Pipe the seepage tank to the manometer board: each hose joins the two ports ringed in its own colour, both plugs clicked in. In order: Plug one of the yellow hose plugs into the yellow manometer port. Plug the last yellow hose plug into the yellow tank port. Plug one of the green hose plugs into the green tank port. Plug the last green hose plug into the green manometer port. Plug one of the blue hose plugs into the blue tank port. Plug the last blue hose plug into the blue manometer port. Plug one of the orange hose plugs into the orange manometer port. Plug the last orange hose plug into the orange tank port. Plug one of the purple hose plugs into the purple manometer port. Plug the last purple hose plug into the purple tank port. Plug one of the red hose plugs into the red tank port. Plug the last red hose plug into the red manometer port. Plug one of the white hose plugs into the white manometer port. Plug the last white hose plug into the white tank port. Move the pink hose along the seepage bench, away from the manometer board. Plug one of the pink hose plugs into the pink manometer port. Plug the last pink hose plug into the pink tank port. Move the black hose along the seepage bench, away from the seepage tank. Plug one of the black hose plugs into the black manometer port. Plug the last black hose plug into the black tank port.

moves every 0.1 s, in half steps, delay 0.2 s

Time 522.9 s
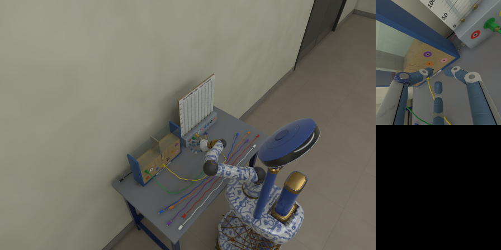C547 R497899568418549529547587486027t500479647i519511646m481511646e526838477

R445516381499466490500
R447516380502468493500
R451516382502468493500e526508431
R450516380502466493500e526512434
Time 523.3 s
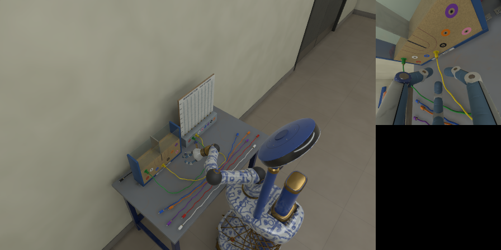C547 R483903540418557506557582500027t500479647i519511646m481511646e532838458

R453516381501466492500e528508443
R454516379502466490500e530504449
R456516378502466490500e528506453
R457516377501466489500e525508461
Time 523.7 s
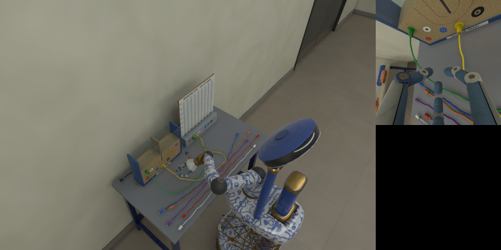C547 R473906517421561491560579513027t500479647i519511646m481511646e536840448

R458516381501468489500e521508466
R462518389501468489500e515512474
R465534405501472489500e503522485
R468548425501476489500e491534492
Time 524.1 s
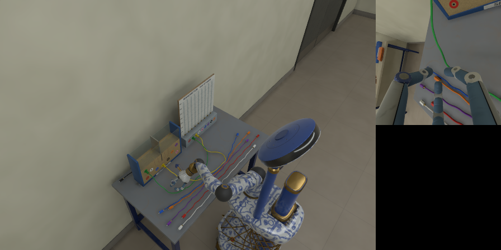C547 R464910490431568473561574530027t500479647i519511646m481511646e542841438

R471556443501482492500
R475554461501488494500
R480546473499492496500
R483534480
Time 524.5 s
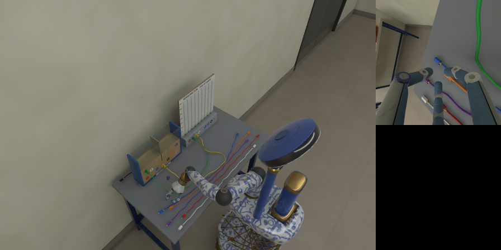C547 R456921472444574462560568542027t500479647i519511646m481511646e541850436

R488518489500498500500
hold
R500500500
hold
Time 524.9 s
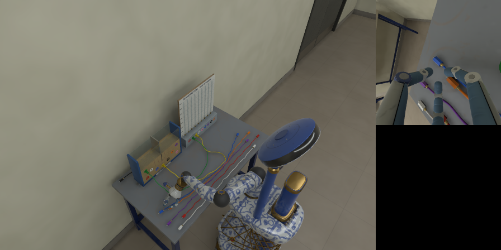C547 R453927468446574460560567544027t500479647i519511646m481511646e539852437

R500500500
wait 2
R484516493
R469532484
R467540483
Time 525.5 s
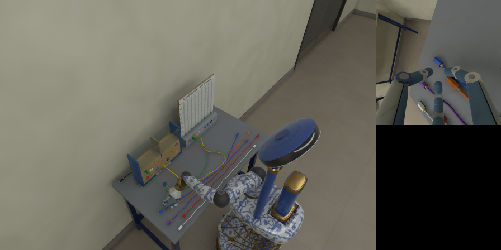C547 R453928468446574460560567544027t500479647i519511646m481511646e539853437

R476538486
R486534493
R495528497
R500516500e497516500
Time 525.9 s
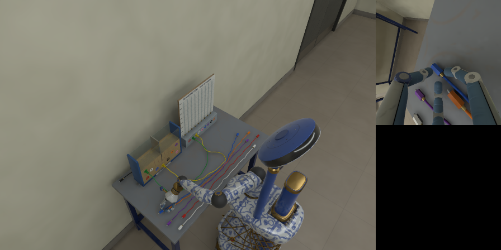C547 R446937464446574460560567544027t500479647i519511646m481511646e536859438

Rm500502501e499512498
Ri501504502m500504502
Ri501506502m500505502
Rt500502500i489497501m511497501
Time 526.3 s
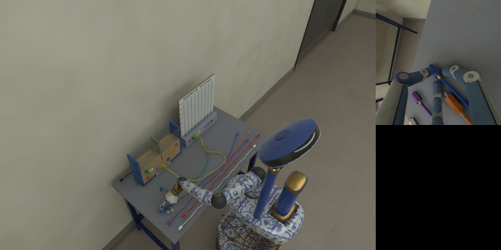C547 R446938464446574460559567544024t500479647i518507645m482507645e536861438

Ri483497498m517497498
Ri482499498m518499497
Ri479499493m522499493
Ri476499489m525500489
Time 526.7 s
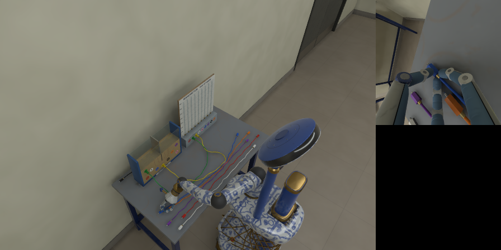C547 R446938464446574460559567544011t500480647i510503646m490503646e536861438

hold
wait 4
R499484498
R498460501500504500500
R500434513500516500500
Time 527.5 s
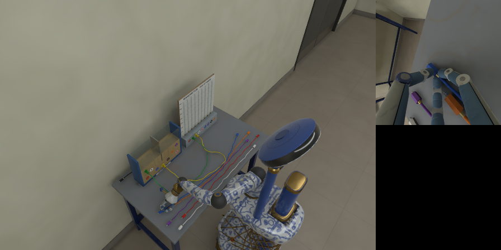C547 R446938464446574460559567544009t500481647i509502647m491502647e536861438

R502418524502526499500e529452481
R501404536503534500500e536448478
R502400543503540500500e540446479
R503412560503544500500
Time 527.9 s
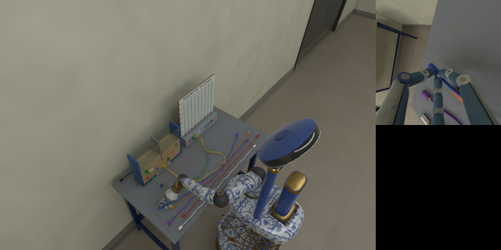C547 R446926467442574466564567538010t500481647i509504648m491504648e539853436

R504430577501544502500
R504450596498544504500
R508466606494542505500e490488516
R511470610494542508500
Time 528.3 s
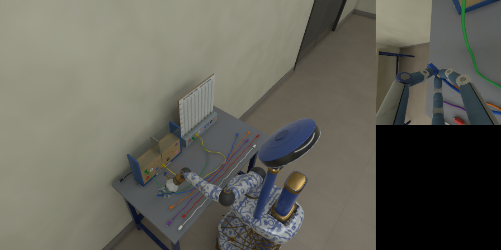C547 R447908480435574486572567517010t500481647i509504648m491504648e545843434

R514472611494544508500
R516472607497544505500
R515478602500544500500e486502517
R505506581502544496500e481526508
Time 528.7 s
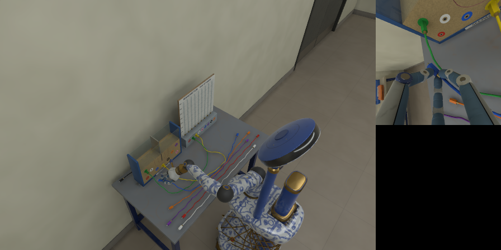C547 R449901504429571504570571491010t500481647i509504648m491504648e543840438

R494540562502544496500
R484572540502542496500
R479588525503538497500
R477588516503532497500e476572499
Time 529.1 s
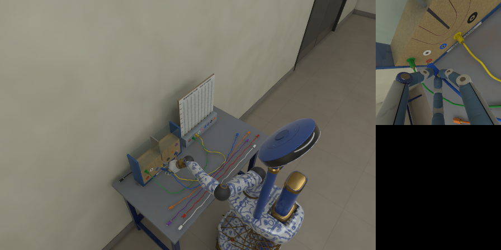C547 R451902523436572526565569469010t500481647i509504648m491504648e539844441

R477576514502526496500e478572502
R477556516500518497500e481554511
R479538518502512499500e481536518
R485518510500506500500
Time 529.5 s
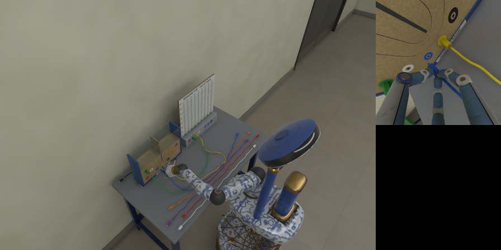C547 R446919528446573542557568455010t500481647i509504648m491504648e534858442

R493506504
R500500500500500500500
R500500500
hold
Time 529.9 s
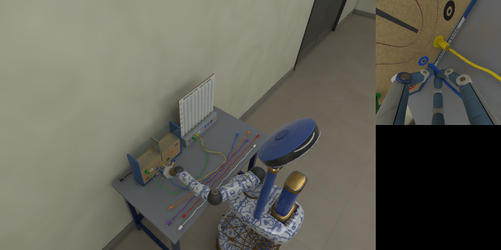C547 R443924530449573545555568451010t500481647i509504648m491504648e531863445

hold
hold
R491496502499498498500
R484492506
R486494509499498498500
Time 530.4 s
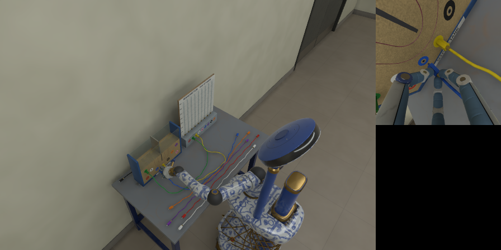C547 R443924530449573545555568452010t500481647i509504648m491504648e531863445

R492496506
R494498505
R492498506
R492500506
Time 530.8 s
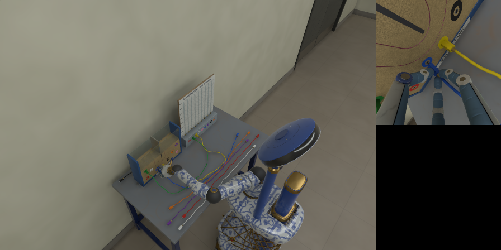C547 R440923532449574544556567452010t500481647i509504648m491504648e529863448

R492500506501500502500
R495500504509500511500
R498502501518500521500
R501502502523500528500e521538459
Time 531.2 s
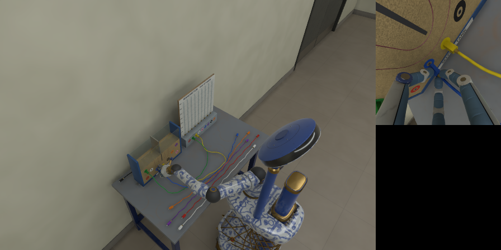C547 R439923533447572545555570453012t500481647i509507648m491507648e529864448

R500502503524500529500
R501502504526502528500
R501502504526502528500
R498502504524500529500
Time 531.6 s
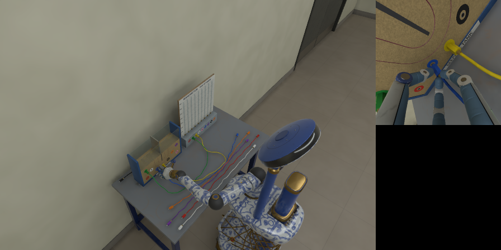C547 R439923532436555554541584464012t500481647i509507648m491507648e532870441

R497502505523500528500
R497500505517500520500
R495500507509500511500
hold
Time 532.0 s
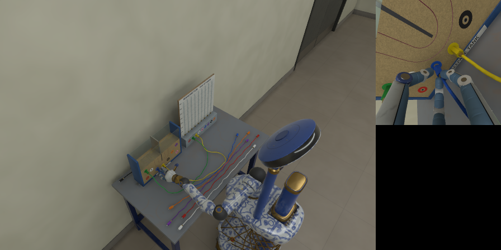C547 R439923532429533562525594478013t500481647i509508648m491508648e539893435

R495498507
hold
hold
R494500508
hold
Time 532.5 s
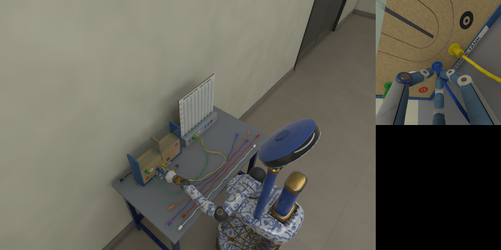C547 R439923532428530562523595480013t500481647i509508648m491508648e541898435

R491500511
R486500514
R483498517
R481500518
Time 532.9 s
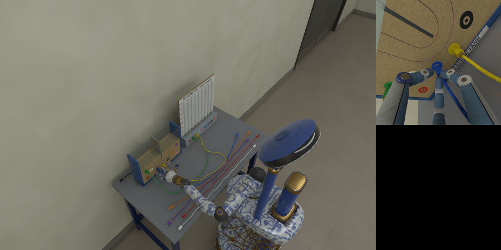C547 R439923532428530562523595480013t500481647i509508648m491508648e541898435

R480500519
R483500517
R483500517
R484502516
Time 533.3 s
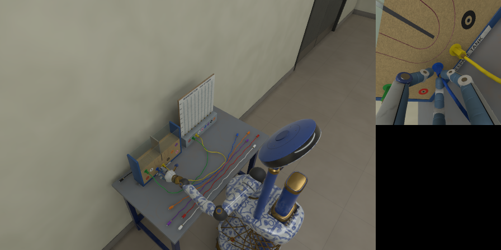C547 R438923533428530562523595480014t500481647i509509648m491509648e540897436

R491502511
R497502505
R498502504
R500500503
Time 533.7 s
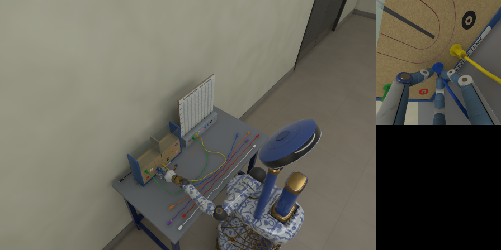C547 R438923533428530562523595480014t500481647i509509648m491509648e540897436

hold
hold
R515492490t500503500i496498496m505498496
R532482476t500498500i511503498m489503498
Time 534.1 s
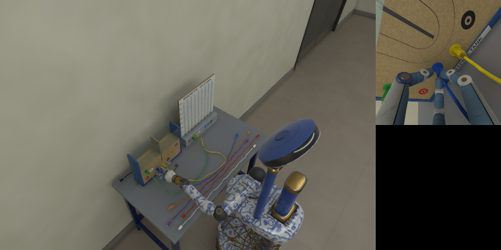C547 R438923533428530562523595481013t500481647i509508648m491508648e541898436

R548460467500502500500i513504497m487504497
R557438471500506500500i512504500m488504499
R563420497494516499500i504502501m496502501
R567410525489524499500i500500501e504352473
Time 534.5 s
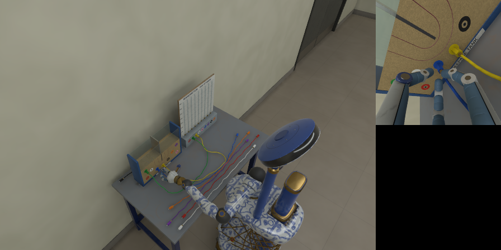C547 R444919529428530563522596481021t500480647i515509646m485509646e545896430

R578414547486532499500i498500501m502500501e499324496
R587426558483534498500
R598458567483536498500i499500500
R605492576483536496500
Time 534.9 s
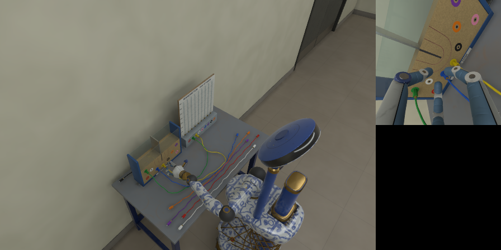C547 R459902533438534571519594471028t500479647i519511647m481511647e547870425

R607510578483534496500
R607514578483534496500
R611514580485536497500
R611514580483534496500
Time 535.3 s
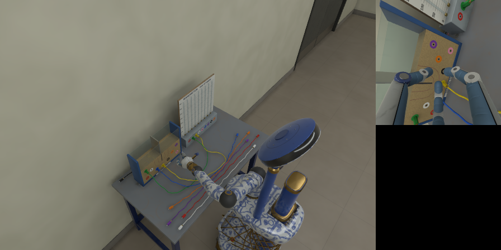C547 R483899549459546579510588454027t500479647i518511647m482511647e546838436

R608514579483532496500
R608514579483530496500
R609514581485530497500
R608514579486530496500
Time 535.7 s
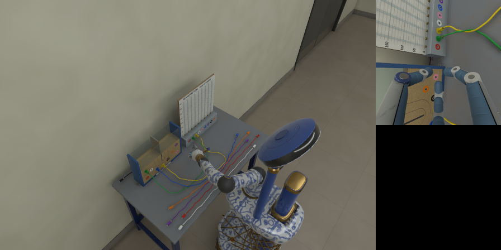C547 R504902564477555581501583444027t500479647i518511647m482511647e545827448

R608514579485530494500
R608514579486528496500
R610514575486526496500
R611514571488524495500
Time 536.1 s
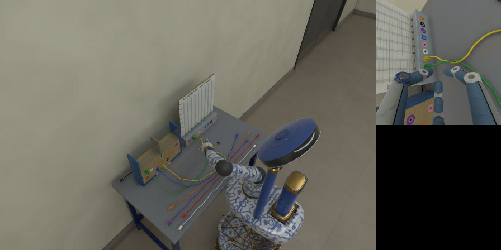C547 R527905580496564577490576436027t500479647i518511647m482511647e544816469

R613514570489524496500
R615516569492524496500
R610516567492524496500
R605516563491522495500
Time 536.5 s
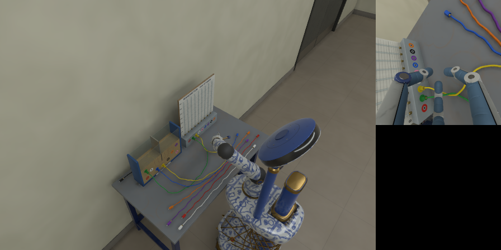C547 R554909598513571569479570432027t500479647i518511647m482511647e548809497

R596524558492518496500
R582536551495514497500
R560546541497510497500
R544548534
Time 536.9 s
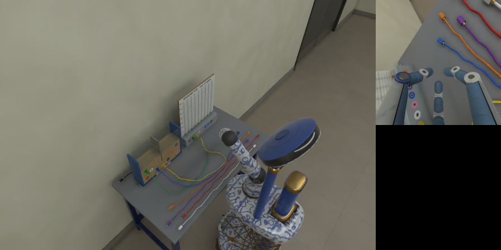C547 R574912609523574563472567432027t500479647i518511647m482511647e554808513

R530542530500502500500
R521532525500502500500
R512518514
R504508505
